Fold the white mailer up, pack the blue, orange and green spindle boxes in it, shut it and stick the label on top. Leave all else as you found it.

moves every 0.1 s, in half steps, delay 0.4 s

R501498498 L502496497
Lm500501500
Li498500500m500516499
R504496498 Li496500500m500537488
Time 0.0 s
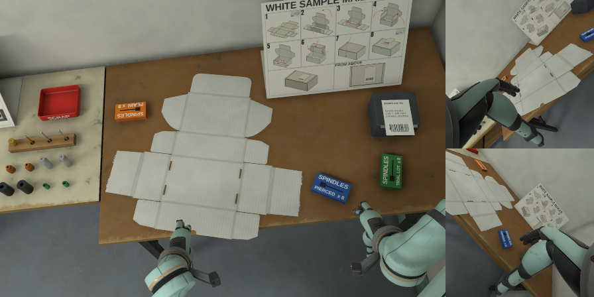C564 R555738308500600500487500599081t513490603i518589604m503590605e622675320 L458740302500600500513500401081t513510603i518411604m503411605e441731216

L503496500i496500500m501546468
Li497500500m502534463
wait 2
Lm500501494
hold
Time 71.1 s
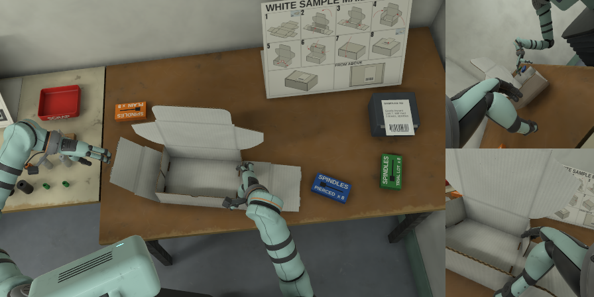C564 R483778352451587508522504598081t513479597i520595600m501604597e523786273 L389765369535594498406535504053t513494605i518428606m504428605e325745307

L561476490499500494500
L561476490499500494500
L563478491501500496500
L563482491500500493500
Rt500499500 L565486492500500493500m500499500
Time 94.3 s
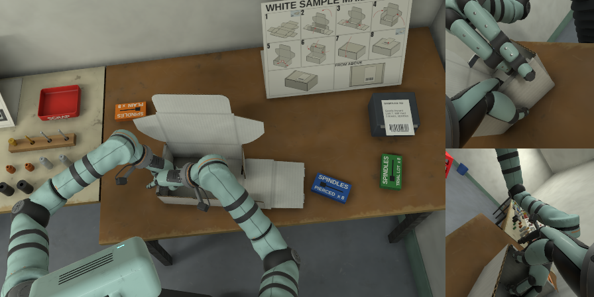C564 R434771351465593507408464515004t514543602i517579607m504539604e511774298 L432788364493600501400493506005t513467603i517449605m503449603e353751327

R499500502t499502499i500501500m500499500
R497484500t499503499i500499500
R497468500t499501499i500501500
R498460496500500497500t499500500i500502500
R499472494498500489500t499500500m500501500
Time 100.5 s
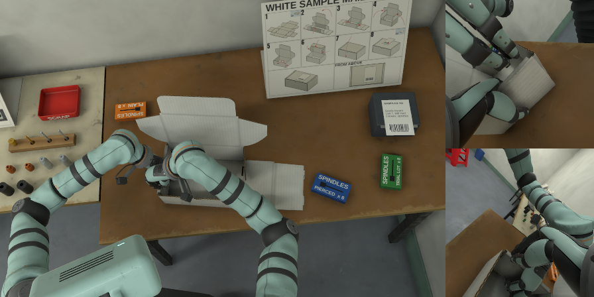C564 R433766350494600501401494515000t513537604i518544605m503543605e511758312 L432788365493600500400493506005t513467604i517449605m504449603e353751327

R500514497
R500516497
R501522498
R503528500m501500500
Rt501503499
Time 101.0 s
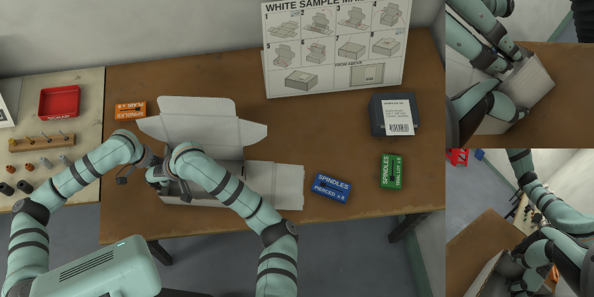C564 R433768350494600501401494515000t512537604i518543606m503542605e510759311 L432788365493600500400493506005t513467604i517449605m504449603e353751327

Ri501501501
hold
Rt500504499
hold
Rt500504498
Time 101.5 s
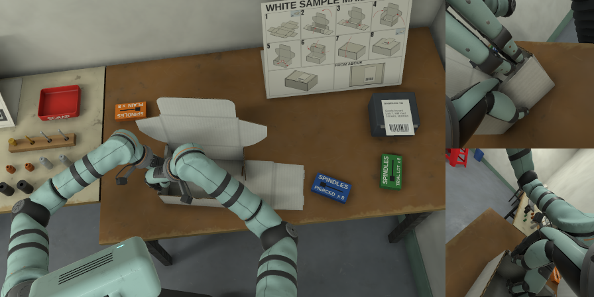C564 R432768350492600501401492515000t511535604i518541604m504541604e510760311 L432788364493600501400493506005t513467603i517449605m504449603e353751327

R504518498i501503500
R504500498t500503498
R512478496501502498500i501502501
R533454492502506501500e527482504
R558448485502510501500e547482496
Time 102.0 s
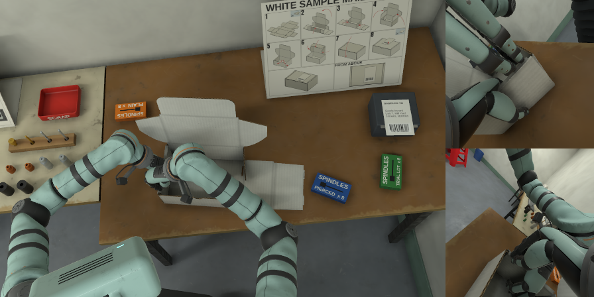C564 R432768350493600501401493515000t511535603i518541605m504542604e510760311 L432788365493600500400493506005t513467604i517449605m504449603e353751327

R580468481500518500500t500502500e568496480
R592486477500526503500i499499499e580510464
R596492475500528503500e582514453
R596494475499528502500e578510450
R597500478497528500500e574506445
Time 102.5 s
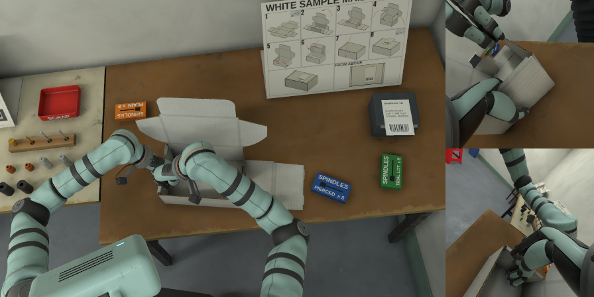C564 R441760349493600503403492522000t512536603i519543606m504542605e517757311 L432788365493600501400493506005t513467604i517449605m504449603e353751327

R594508481498526499500e569506441
R594516486497526498500i500498499e561506438
R593524490496526495500e554506435
R592528492495526494500e546506435
R577524491496522495500
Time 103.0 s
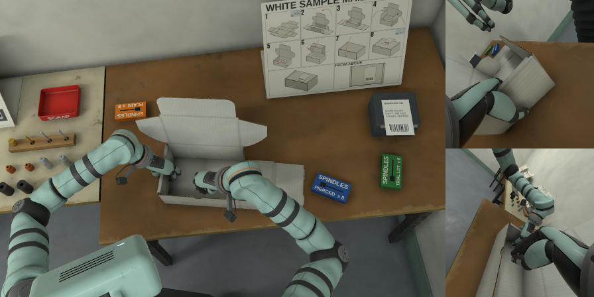C564 R468760343491599505412490546000t512536603i519544605m504542605e539760298 L432788365493600501400493506005t513467604i517449605m504449603e353751327

R542512496498512496500i499498500
Rt499502500
hold
hold
Rt499503499
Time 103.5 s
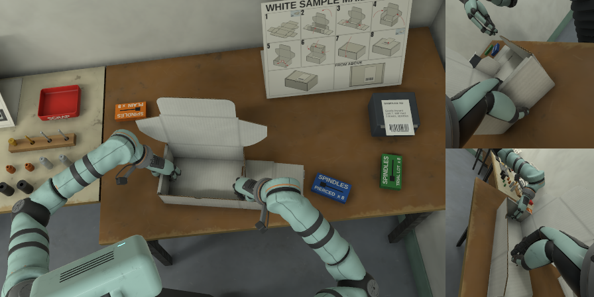C564 R491766340496600504424494565000t512536603i519543605m504542605e553761281 L432788365493600501400493506005t513467604i517449605m504449603e353751327

hold
Rt499499500i500502500m500498499
Rt499486503i501515503m500492490
Rt497470503i500530502m501489474
Rt499458499i497538498m500494464
Rt501467497i495528496m501502470
Rt502479496i496519496m501503487
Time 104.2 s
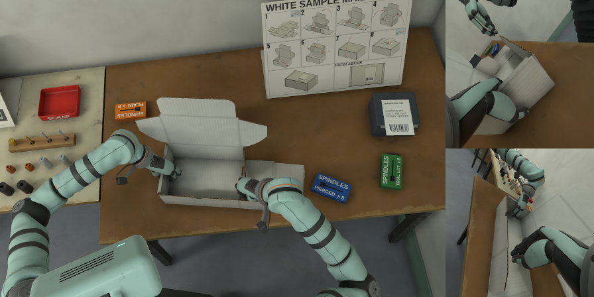C564 R491766341496600504424495565000t511536604i518544606m504543605e554761280 L432788365493600500400493506005t513467604i517449605m504449603e353751327

Ri497510497m501501497
Rt501496499m500501498
R500500497t501501500i499498500 Lt502487495i500507498m500506498
R498522496t501504501i500495501 L498506499t503477489i500514495m500509496
R495546497t501505501i500496501 L498514499t504470483i499518492m500511495
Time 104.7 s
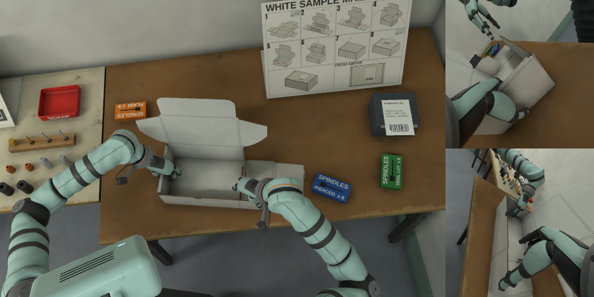C564 R491766341496600504424495565055t511493604i515584606m505535565e554761280 L432788365493600500400493506005t513467604i517449605m504449603e353751327

R496552499t501507501i500496500e476542475 L500516497500510500500t504470482i499518492m500511494
R501546506500498500500t501515502i500486502m500500498 L500518497500522500500t505468480i500520489m500508497
R506526526503498502500t500503499i499498499m500500499 L498520499500528500500i500520490
R508504550507500507500t500498499 L500522497500528500500
R501494560509502511500t500495499m500500501 L500524497500520500500
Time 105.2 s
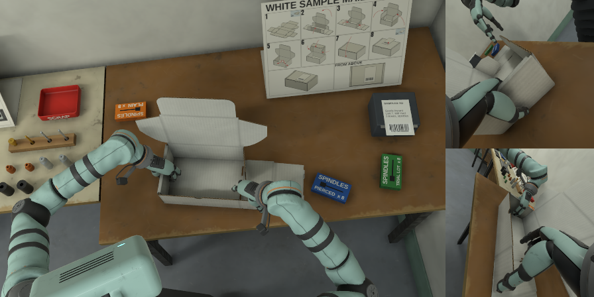C564 R491771340496600503424495565055t512493604i513584605m505536563e552765277 L432788365493600501400493506004t513466603i517450604m504450603e353752327

R490492559512500514500e464520523
R475490553514496512500
R461492544512492511500t498501500 L498522496
R450494533509486509500t497502500
R443496521505482503500
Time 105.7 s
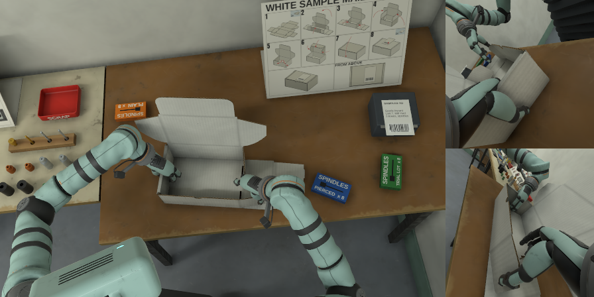C564 R491778349491599507424488565048t514498604i512580605m505536562e546770277 L432789365494600503404493527003t515467603i518451604m503452602e356751328

R439498506498478496500t498503500
R437502492494476491500e471488541
R442502481494474488500t500503500e474488536
R449502471494474488500e484486530
R459502468494476488500e489488522
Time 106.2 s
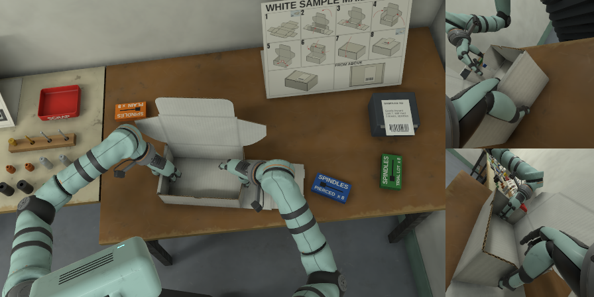C564 R478777360481597513418477553050t512496604i512581604m505536563e535772288 L432789365494600503404493527002t516467603i518451604m503452602e357751329

R469500468495480489500t501501500
R480500476497488493500t502501500
R494498488498496499500t502500500
R518484513501502508500
R544470539504506515500t502499500
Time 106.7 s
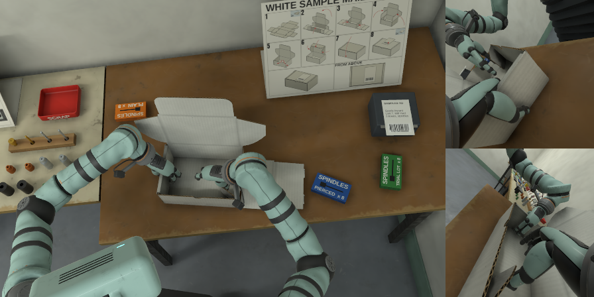C564 R465778354490599504407489535047t511499604i512581604m505536563e531769295 L432789365494600503404493527002t516466603i518451604m503452602e357751329

R562462537506506519500 L498522496499502502500
R573462522508502520500e529498479
R577466516507500515500t500499500e530492482
R577468516503500507500e533482492
R577472520
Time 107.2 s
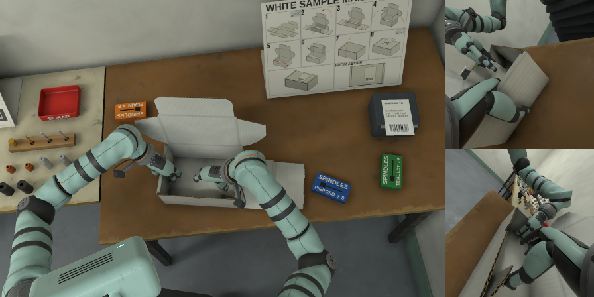C564 R467775355487599505406486532047t513499604i512581604m505536563e533767296 L432789365494600503404493527002t516466603i518451604m503452602e357751329

R573474525500502497500 L498522496
R549480518498502496500
R520492507
hold
hold
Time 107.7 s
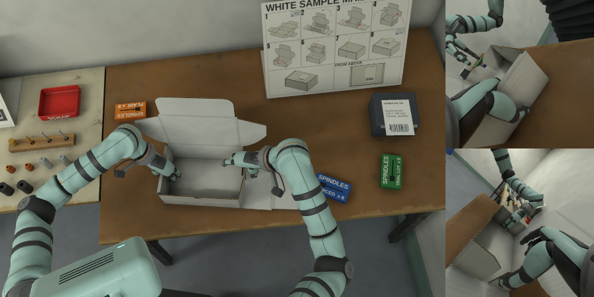C564 R488766361476597509409474532048t513498604i512581604m505536563e542763292 L432789365493600502404493528002t516466603i518451604m503452602e357751329

hold
hold
R497498500
R496500502
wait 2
R530512496t499501500i500499499
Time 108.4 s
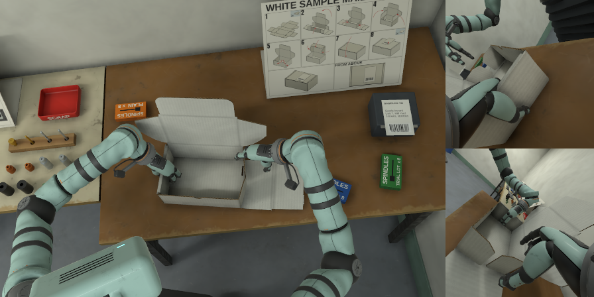C564 R494764363478597508409476533048t513498604i512581604m505536563e545760293 L432789365493600502404493528002t516466603i518451604m503452602e357751329

R561524494500502497500t499505495i500493491
R572528492499502494500t500511488i501488487
R569530490499502494500t501511488i501490489e516504474
R565532475496502495500t500509492i500497495e517510466
R561536455496500492500t500502497i500497499
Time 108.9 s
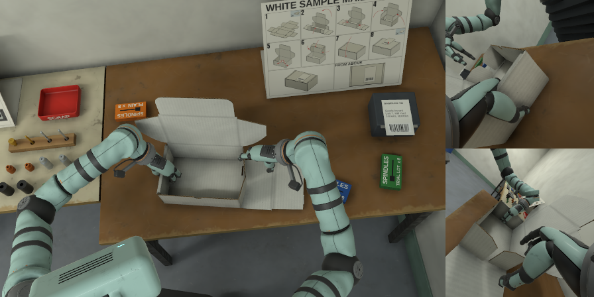C564 R499766363478597508409476533047t513498603i512579604m505536563e545760292 L432789365494600502404493528002t516466603i518451604m503452602e357751329

R558538443497500490500t500501500i500499500
R556538442497500490500t500503499i501494499m500500499
R546552452494500491500t500502499i500499500m501500500
R535566468494500491500
R516560484
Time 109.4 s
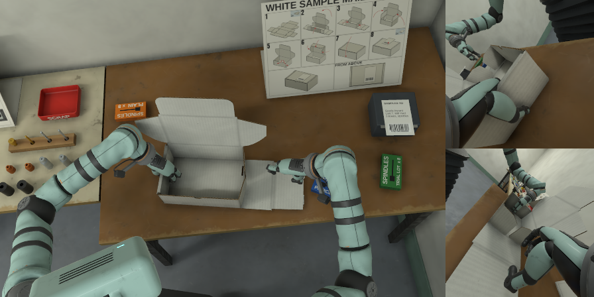C564 R517775355484598507408482535028t513511591i513567592m505536563e552762282 L432789365493600502404493528002t516466603i518451604m503452602e357751329

R498544496e479526495
R482522502m499500500
R476506503
R484500501
R492498501t501502500
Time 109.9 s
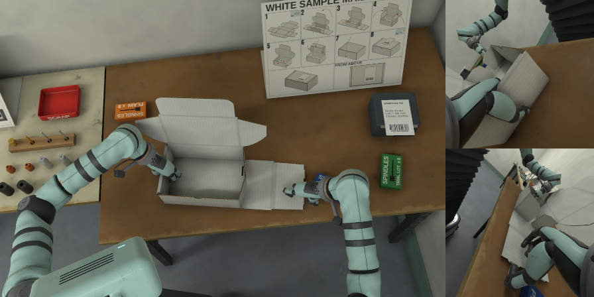C564 R527791346490599504407489535025t513513590i513565592m506536562e555766269 L432789365493600502404493528002t516467603i518451604m503452602e357751329

R493496503504500512500
R494492501510500524500
R496492499512500531500t501504499
R497492500512500531500
R496492499511500530500t502505498
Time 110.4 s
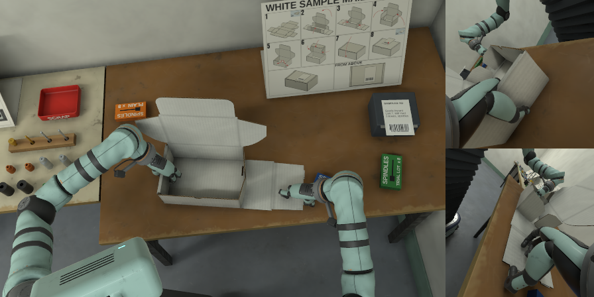C564 R524792346489599504407488535028t513511591i513565592m505536562e553769269 L432789365493600503404493528002t516467603i518451604m503453602e357751329

R494492501509500529500t502506498
R493490503506500519500
R489486502t502506498
R486482502t502506498
R485478504t502507497
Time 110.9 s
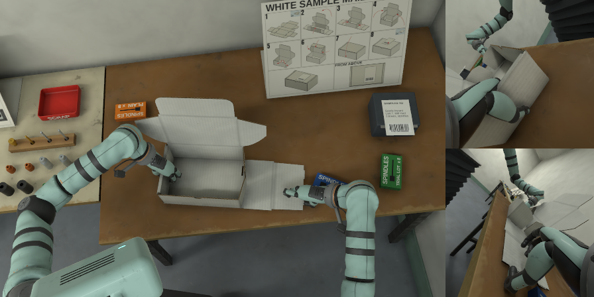C564 R524790346463592514414460532028t513511591i513565592m505536562e550773265 L432789365493600503404493528002t516467603i518451604m503453602e357751329

R485484504
hold
Rt501506498
hold
R486498502502500504500
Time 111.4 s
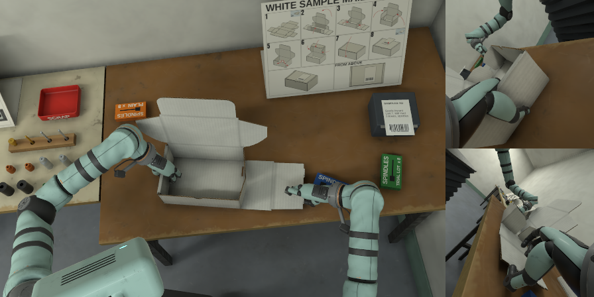C564 R525786346459590516416456531026t515512590i513565592m505536562e550772265 L432789365493600503404493528003t516467604i518451604m503453602e357751329

R483488503506500516500
R483476503509502526500t500503499
R480472503509502529500
R478472504510500527500
R478476504510500524500t499500501
